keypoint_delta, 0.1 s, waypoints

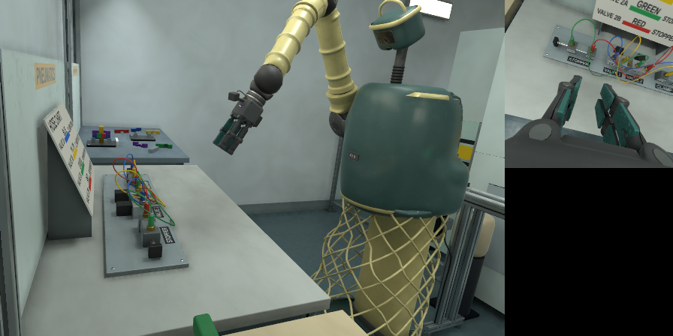R -63 184 1017, -48 85 -21, -40 0 92, 36. Camera 448, 2 24 97, 100 -10 0

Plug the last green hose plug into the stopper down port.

done
